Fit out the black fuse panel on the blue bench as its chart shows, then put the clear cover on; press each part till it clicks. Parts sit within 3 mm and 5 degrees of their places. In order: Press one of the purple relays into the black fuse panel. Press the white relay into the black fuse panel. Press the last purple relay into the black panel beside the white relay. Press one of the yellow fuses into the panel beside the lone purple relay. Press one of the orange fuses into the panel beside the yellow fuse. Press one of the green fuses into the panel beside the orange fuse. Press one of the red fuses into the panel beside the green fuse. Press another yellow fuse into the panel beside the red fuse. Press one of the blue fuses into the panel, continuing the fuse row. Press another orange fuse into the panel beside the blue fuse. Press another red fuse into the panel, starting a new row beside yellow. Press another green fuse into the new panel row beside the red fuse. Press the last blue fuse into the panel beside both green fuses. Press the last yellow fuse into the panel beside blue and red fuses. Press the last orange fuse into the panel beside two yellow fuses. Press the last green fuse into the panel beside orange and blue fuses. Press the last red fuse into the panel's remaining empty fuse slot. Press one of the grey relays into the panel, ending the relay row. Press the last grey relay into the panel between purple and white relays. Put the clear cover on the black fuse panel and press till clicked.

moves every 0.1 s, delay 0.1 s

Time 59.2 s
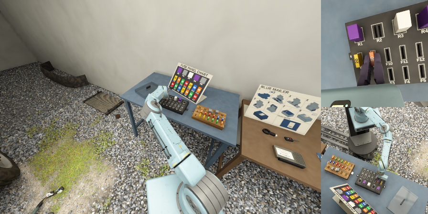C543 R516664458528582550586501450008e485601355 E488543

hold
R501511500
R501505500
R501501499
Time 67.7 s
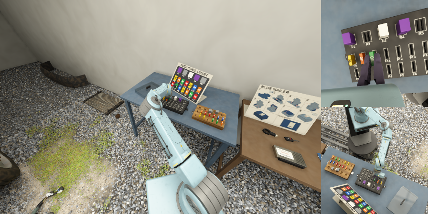C543 R523657453529582549586500449008e485592353 E488543

R500506500
hold
hold
hold
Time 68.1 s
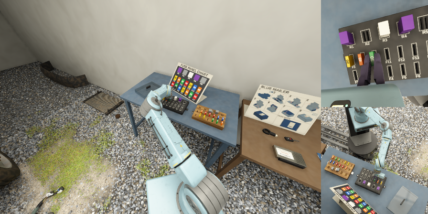C543 R523659453529582549586501449008e485594353 E488543

R500503499
R500506499
R500507500
R500508500
R500510500
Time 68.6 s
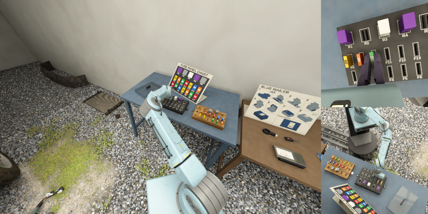C543 R523661453529582549586501449008e485595353 E488543

R500512500
R500515500
R500518500
R500517500
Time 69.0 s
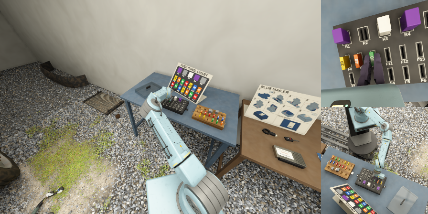C543 R523664453529582550586501449008e485597354 E488543

hold
R500511500
R500505500
R500501500
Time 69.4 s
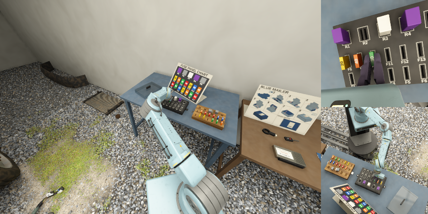C543 R523664453529582550586501449008e485597354 E488543

R500498500
hold
hold
R500498500500500500511
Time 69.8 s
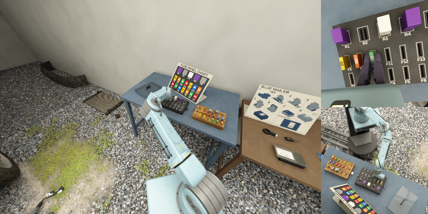C543 R523664453529582549586500449008e485597353 E488543

hold
hold
hold
R501494499
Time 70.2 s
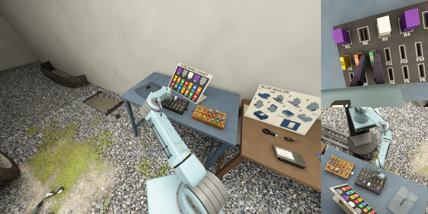C543 R523664453529582549586500449019e485597354 E488543

R502484498
R507479496
R514480492
R524485486
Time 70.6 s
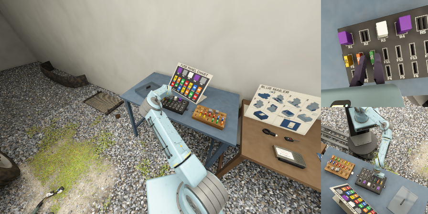C543 R524658452529582549586500449019e485592353 E488543

R535492479
R543497475
R547499473
R547500473
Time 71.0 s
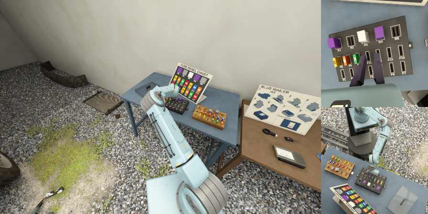C543 R538654444529582549586500449019e489581351 E488543

R548501473
R547500473
R547500473
R546500473
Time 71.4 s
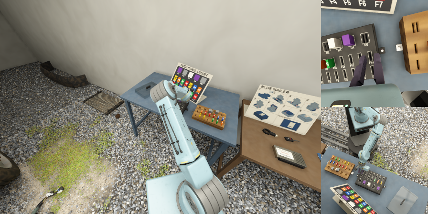C543 R559654432529582549586500449019e503568351 E489543

R546500473
R547499473
R547500473
R543502475
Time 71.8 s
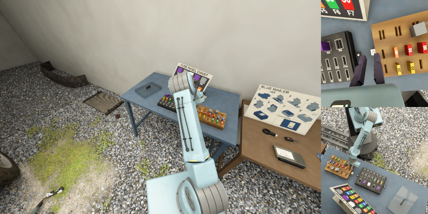C543 R579654420529582549586500449019e523557350 E488543

R537503478
R527506484
R518509490
R509510495
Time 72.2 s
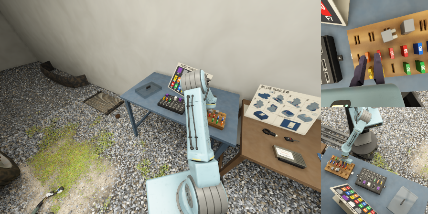C543 R595655411529582549586500449019e533556350 E489543

R503508498
R500505500
hold
hold
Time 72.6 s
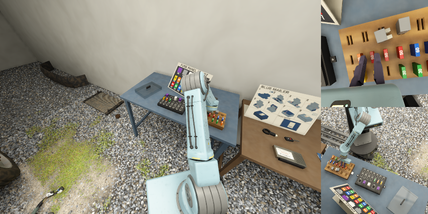C543 R597659409529582549586500449019e534559352 E488543

R500500500
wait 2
R501505500
R501511500
R500513500
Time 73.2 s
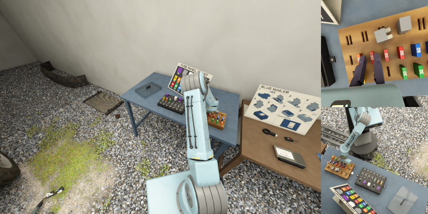C543 R597660410529582549586500449019e534560352 E488543

R499511501
R499507501
R498504501
hold
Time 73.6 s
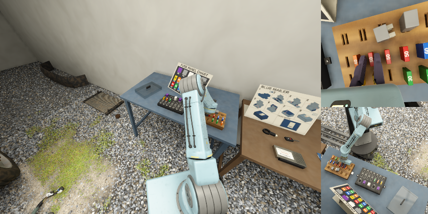C543 R597664410529582549586500449019e533564355 E488543

hold
R500500500500500500481
hold
hold
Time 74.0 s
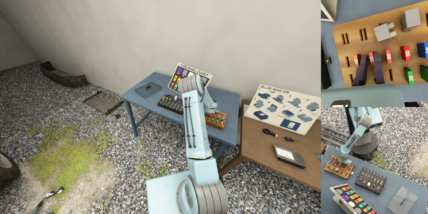C543 R596664410529582549586500449010e533564355 E488543

hold
hold
hold
R500499500
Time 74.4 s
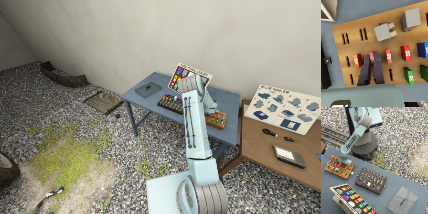C543 R596664410529582549586500449008e533564355 E488543

R500491500
R500482501
R496475502
R491473505
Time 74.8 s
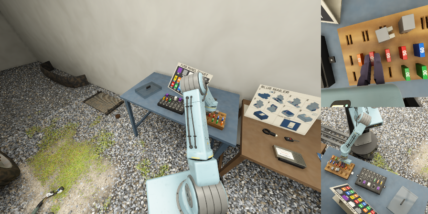C543 R596659410529582549586500449008e534561353 E489543

R480479511
R471488517
R461496523
R455498527
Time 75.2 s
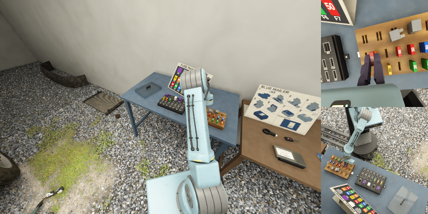C543 R586651416529582549586500449008e532553348 E489543

R453500527
R453501527
R453500528
R452500528
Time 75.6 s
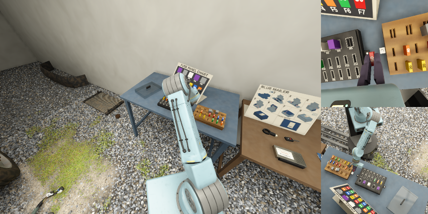C543 R566651428529582549586500449008e514560350 E488543

R452500527
R452500528
R454501528
R456502526
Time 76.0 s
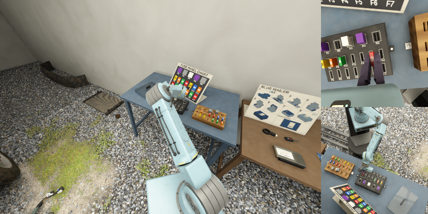C543 R546651440529582549586500449008e496573350 E488543

R463506521
R473511516
R484515510
R493516504
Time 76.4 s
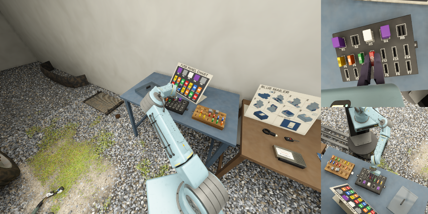C543 R531655448529582549586500449008e488585351 E488543

R499512501
R500507501
R500503500
hold
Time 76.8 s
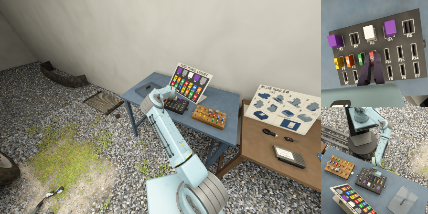C543 R530659449529582549586500449008e487589353 E488543

hold
hold
R500503500
R500506500
R501508500
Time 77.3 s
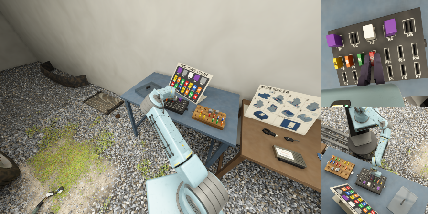C543 R530660449529582549586500449008e487589353 E488543

R501508500
R500510500
R500513499
R500518500
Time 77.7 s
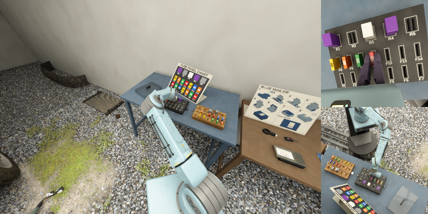C543 R530663449529582550586501449008e487590353 E488543

R500519500
R500519500
hold
R500511500
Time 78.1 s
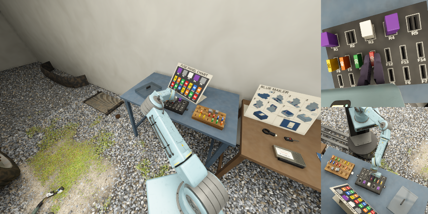C543 R530664450529581551586501449008e487592354 E488543

R500505500
R500501500
R500498500
hold
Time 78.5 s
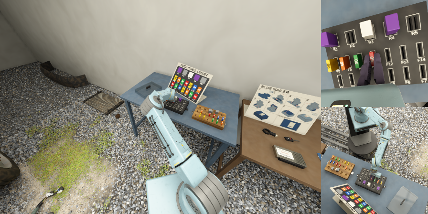C543 R530664449529582550586500449008e487591353 E488543

R500498499499500501500
hold
hold
R500498499500500500511
